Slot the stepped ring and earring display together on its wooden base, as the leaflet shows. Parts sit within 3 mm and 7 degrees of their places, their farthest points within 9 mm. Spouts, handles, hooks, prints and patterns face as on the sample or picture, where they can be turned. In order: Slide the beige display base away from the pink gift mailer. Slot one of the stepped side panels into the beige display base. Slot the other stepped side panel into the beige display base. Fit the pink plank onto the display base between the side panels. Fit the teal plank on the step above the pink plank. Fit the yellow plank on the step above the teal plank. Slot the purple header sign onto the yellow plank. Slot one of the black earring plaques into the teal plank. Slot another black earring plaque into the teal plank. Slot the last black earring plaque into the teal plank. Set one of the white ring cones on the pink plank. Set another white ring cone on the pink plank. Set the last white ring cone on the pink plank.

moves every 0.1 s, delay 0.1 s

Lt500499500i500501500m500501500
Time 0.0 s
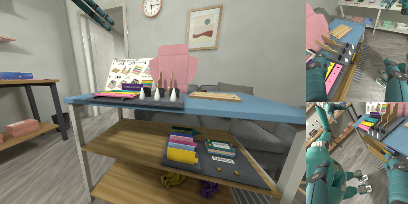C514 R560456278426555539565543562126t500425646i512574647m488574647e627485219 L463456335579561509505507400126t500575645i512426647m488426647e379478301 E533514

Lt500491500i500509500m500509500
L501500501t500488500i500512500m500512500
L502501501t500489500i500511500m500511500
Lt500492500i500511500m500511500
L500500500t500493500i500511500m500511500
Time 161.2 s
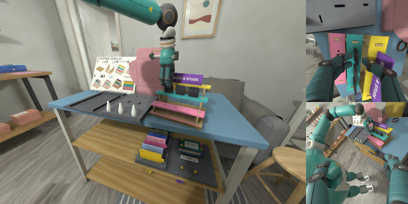C523 R566459260437555555578543546126t500425646i512574647m488574647e610478174 L520524370513597521548475584024t500521646i512481647m488480646e441451340 E546523

L489481493501503502500
L482492489502506505500
L477500487503510508500
L475505485504513509500
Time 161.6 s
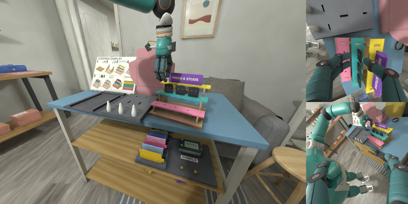C523 R566459260437555555578543546126t500425646i512574647m488574647e610478174 L514518367510597523554475580029t500524646i512478647m488478646e436448338 E546523

L473507484504514510500e486496496
L471508483505515511500e485494495
L471507483505515512500
L471508482505515512500
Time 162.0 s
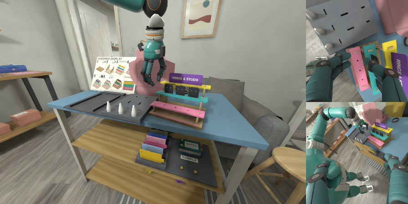C523 R566459260437555555578543546126t500425646i512574647m488574647e610478174 L503520361502596528571479567029t500524646i512478647m488478646e430446337 E546523

L472508483504515511500
L472509483504515511500
L473512484505515511500
L476517485505515511500
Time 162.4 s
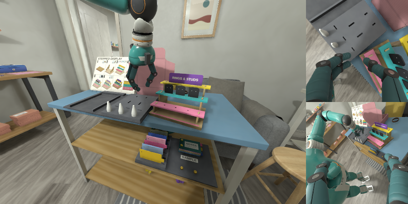C523 R566460260437555555578543546126t500425646i512574647m488574647e610478174 L489525353492593537589489545029t500524646i512478647m488478646e423446335 E546523

L482525488504513510500
L488529492503511508500
L493528496502506505500
L498521499
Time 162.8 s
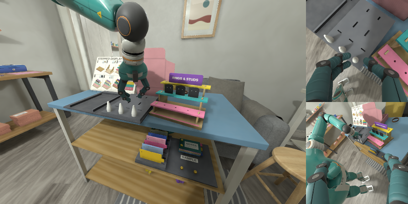C523 R566460261437555555578543546126t500425646i512574647m488574647e610478174 L482535348488589544596500528029t500524646i512478647m488478646e423450336 E546523

L500512500
hold
hold
hold
hold
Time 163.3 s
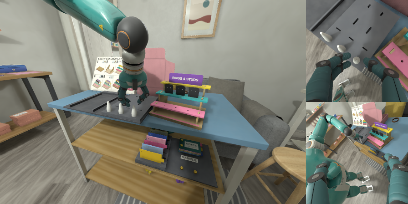C523 R566460260437555555578543546126t500425646i512574647m488574647e610478174 L482540348487588545596500528029t500524646i512478647m488478646e425452337 E546523

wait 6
L501505500e505499501
L501512500
L500519500
L499523500
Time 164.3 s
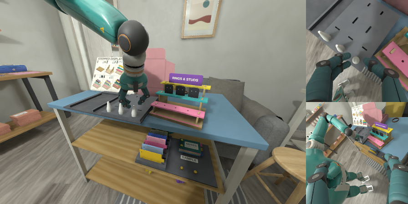C523 R566460260437555555578543546126t500425646i512574647m488574647e610478174 L482542348487588545596500528029t500524646i512478647m488478646e427453337 E546523

L500519500
L500514500
L500508500
L500503500
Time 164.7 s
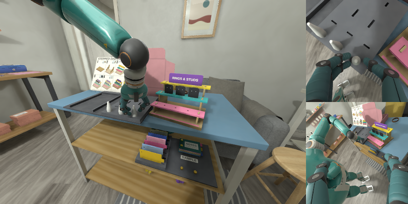C523 R566460260437555555578543546126t500425646i512574647m488574647e610479174 L482550348487588545596500528029t500524646i512478647m488478646e429457339 E546523

hold
hold
Lt500494500i500505500m500505500
hold
Lt500494500i500505500
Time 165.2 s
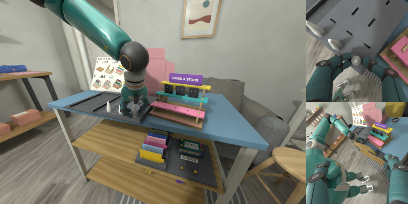C523 R566460260437555555578543546126t500425646i512574647m488574647e610479174 L482551348487588545596500528027t500523646i512478647m488478646e430457339 E546523

Lt500494500i500505500m500505500
Lt500494500i500505500m500501500
Lt500499500i500505500
Lt500498499i500501500m500502500
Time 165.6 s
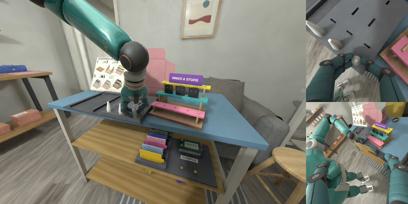C523 R566460260437555555578543546126t500425646i512574647m488574647e610479174 L482551348487588545596500528017t500517646i512484647m488482647e430457339 E546523

Lt500490495i500506497m500509497
Lt500481492i500512495m500515495
Lt500482492i500512495
Li500512495m500515494
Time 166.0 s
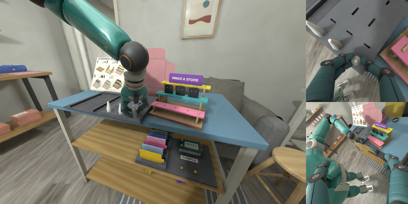C523 R566460260437555555578543546126t500425646i512574647m488574647e610479174 L482551348487588545596500528013t500515645i512486646m488483647e430457339 E546523

Lt500483492
Li500513495m500516494
Lt500482492
hold
L500497500t500481491i500513494m500517493
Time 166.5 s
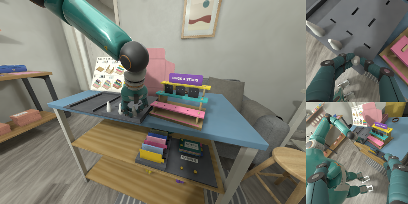C523 R566460260437555555578543546126t500425646i512574647m488574647e610479174 L482551348487588545596500528012t500514645i512486646m488483647e430457339 E546523

L500493500i500514494
L502487500
L506482500t500480490
L514483499500501500500i500515494m500518493
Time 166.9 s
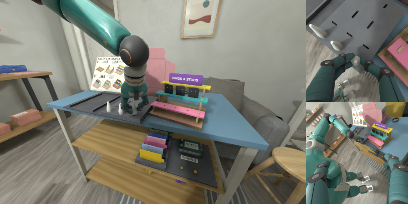C523 R566460260437555555578543546126t500425646i512574647m488574647e610479174 L482548348487588545596500528012t500514645i512487646m488483646e429456338 E546523

L525487499500502500500
L535490499500503500500t500479490e531497505
L544492499500505500500t500478489m500519492
L549492498500506500500i500516493
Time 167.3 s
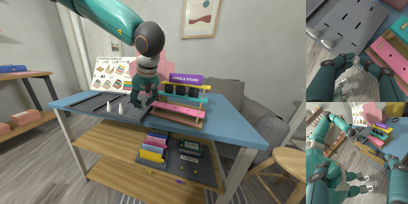C523 R566460261437555555578543546126t500425646i512574647m488574647e610478174 L494541348489589545597500524012t500514645i512487646m488483647e436454340 E546523

L551491498500506500500
L551491498500506499500
L551492498500506499500
L549493498500506500500e540499495
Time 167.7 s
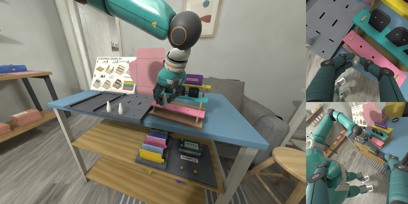C523 R566460260437555555578543546126t500425646i512574647m488574647e610478174 L516538347493589546599500515012t500514645i512487646m488483646e453454340 E546523

L546493498501506500500
L539494498501504499500
L529496498500502499500
L518502499
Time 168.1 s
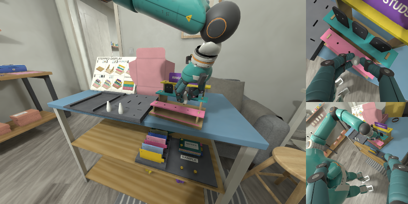C523 R566459260437555555578543546126t500425646i512574647m488574647e610478174 L535534346496588547600499509012t500514645i512487646m488483646e469455338 E546523

L509508500
L503509500
L500505500
hold
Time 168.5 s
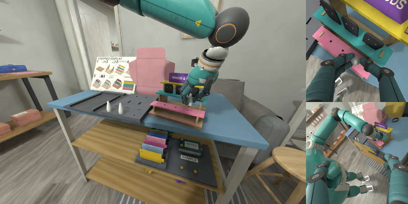C523 R566459261437555555578543546126t500425646i512574647m488574647e610478174 L539537346497589546600499508012t500514645i512487646m488483646e474457337 E546523

hold
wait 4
L500505500498500500500
L500509500496499501500
L500509501
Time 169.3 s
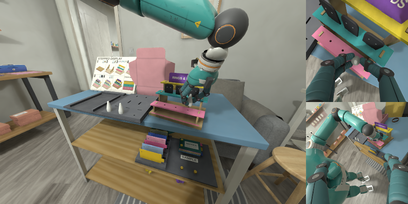C523 R566459260437555555578543546126t500425646i512574647m488574647e610478174 L539538346497589545600499508012t500514645i512487646m488483646e473457337 E546523

L500506500499500500500
L499505500
L499505500
L500505500
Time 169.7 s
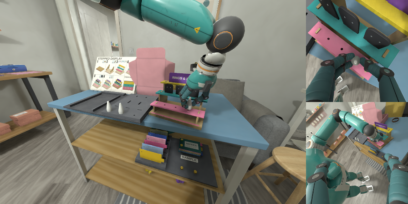C523 R566459261437555555578543546126t500425646i512574647m488574647e610478174 L539541345496590543600500509012t500514645i512487646m488483646e474459337 E546523

L500506500
L500507500
L500507500
L500506500
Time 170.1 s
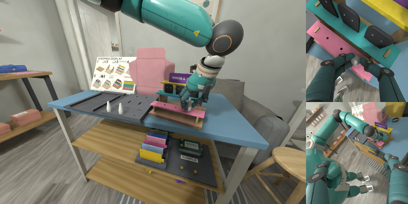C523 R566459260437555555578543546126t500425646i512574647m488574647e611478174 L539542346496590543600500509012t500514645i512487646m488483646e474460337 E546523

hold
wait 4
L500500500
hold
hold
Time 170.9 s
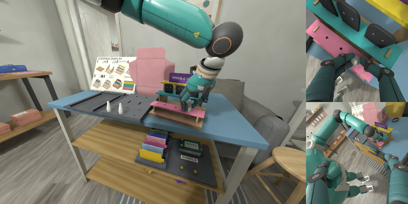C523 R566459261437555555578543546126t500425646i512574647m488574647e611478174 L539543346496590543600500509012t500514645i512487646m488483646e474460337 E546523

Lm500520492
L500500500
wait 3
Lt500484494i500511496m500514495
Lt500495498i500503499m500504499
Lt500501500i500499500m500499500
Lt500502500i500498500m500498500
Lm500498500
hold
hold
Lt500500499
Li500499499
hold
hold
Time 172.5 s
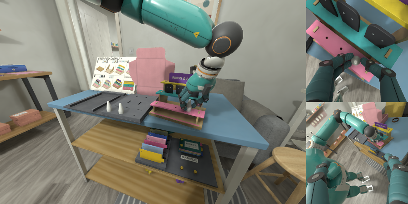C523 R566459260437555555578543546126t500425646i512574647m488574647e610478174 L538543346496590543600500509018t500517645i512484646m488480647e474460337 E546523

hold
hold
Li500501501
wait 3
L499494500t500506501i500495500m500496500
L499485500
L500471500i500495500m500498499
L499460499t500503500
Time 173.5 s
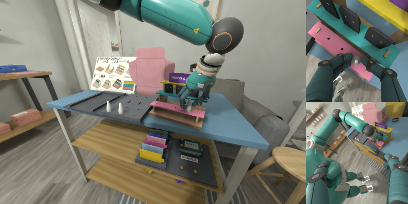C523 R566459261437555555578543546126t500425646i512574647m488574647e610478174 L538540346496590543600500509024t500521645i512481646m488477647e473459337 E546523

L494457498500498500500i500498500m500501500
L487460495500497500500
L476470492501497501500
L466481488501497501500
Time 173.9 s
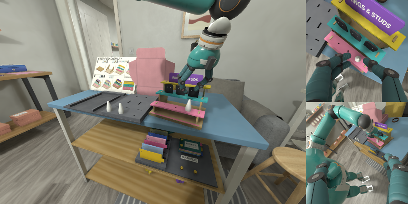C523 R566459260437555555578543546126t500425646i512574647m488574647e610478174 L535523344495590543599500511029t500523645i512478646m488477646e468450337 E546523

L456494486500497500500e466489503
L450503485500496500500
L446509489501496501500
L444511495501496501500
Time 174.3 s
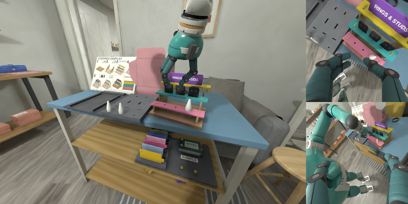C523 R566459261437555555578543546126t500425646i512574647m488574647e611478174 L518519339494590544599499516029t500523645i512478646m488478647e454445338 E546523

L445513503500496501500
L446513510500496500500
L448514517500496500500
L450514522501496501500
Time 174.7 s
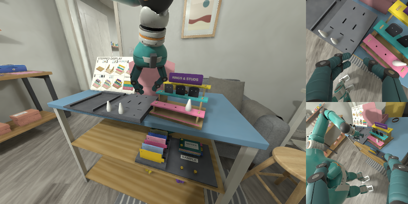C523 R566459260437555555578543546126t500425646i512574647m488574647e611478174 L494524340491589545598500521029t500523645i512478646m488478647e433447338 E546523

L453513525501496501500
L456513524501497500500
L465517519500498500500
L476521513
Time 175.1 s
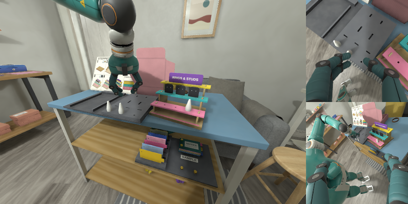C523 R566459260437555555578543546126t500425646i512574647m488574647e611478174 L475529349488589545597500526029t500523645i512478646m488478647e412448331 E546523

L487522507
L495519503
L499511500
hold
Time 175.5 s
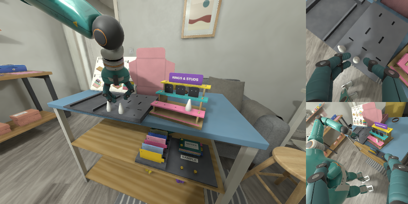C523 R566459261437555555578543546126t500425646i512574647m488574647e611478174 L466537354487589545596500527029t500523645i512478646m488478647e408450329 E546523

hold
hold
hold
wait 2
L500506500501499500500e506498502
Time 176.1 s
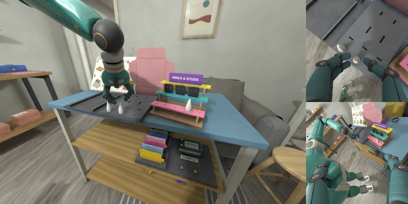C523 R566459261437555555578543546126t500425646i512574647m488574647e611478174 L466539353487589545596500527029t500523645i512477646m488478647e409450329 E546523

L501513500e509501506
L501518501
L500521501
L500519500
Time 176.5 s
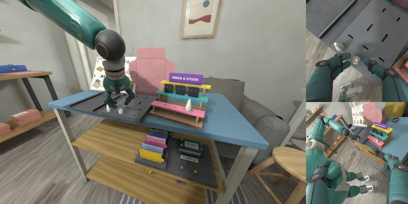C523 R566459261437555555578543546126t500425646i512574647m488574647e610478174 L466545354487588545596500528029t500523645i512478646m488478647e412451331 E546523

L500515500
L500508499
L500503500
hold
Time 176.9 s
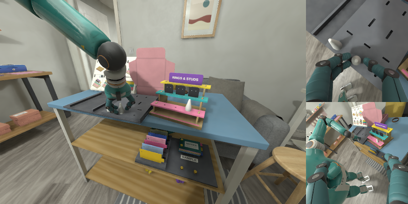C523 R566459261437555555578543546126t500425646i512574647m488574647e610478174 L466550354487588545596500528029t500523645i512478646m488478647e415454333 E546523

L500500500
Lt500496500i500504500m500504500
Lt500495500m500505500
Li500504500m500505500
Lt500495500i500504500m500505500
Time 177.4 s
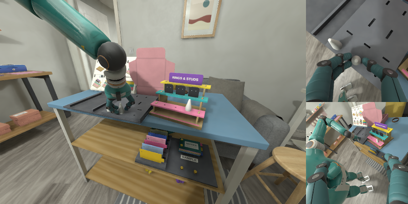C523 R566459261437555555578543546126t500425646i512574647m488574647e610478174 L466551354487588545596500528022t500520645i512480646m488481647e415454333 E546523

Lt500495500i500504500m500505500
Lt500495500i500504500m500501500
Lt500501500i500504500
Li500505500m500500499
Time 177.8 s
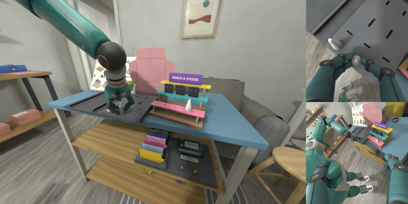C523 R566459260437555555578543546126t500425646i512574647m488574647e611478174 L466551354487588545596500528016t500517646i512484646m488483647e415454333 E546523

Lt500494498i500503499m500507498
Lt500483494i500508497m500513496
Lt500480492i500510495m500514495
Lt500482492m500514495
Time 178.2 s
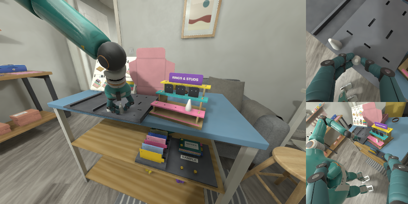C523 R566459261437555555578543546126t500425646i512574647m488574647e611478174 L466551354487588545596500528014t500516646i512486646m488484647e415454333 E546523

Li500512495m500515494
Lt500483492m500516494
Lt500482492
Li500513495
Lm500517494
L500499500t500481491
L500495500i500514494m500518493
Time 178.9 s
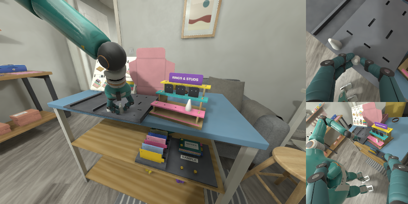C523 R566459261437555555578543546126t500425646i512574647m488574647e611478174 L466551354487588545596500528013t500515645i512486646m488484647e415454333 E546523

L501489500t500480490
L505484500
L511481500t500479490i500515494
L521485500500501500500
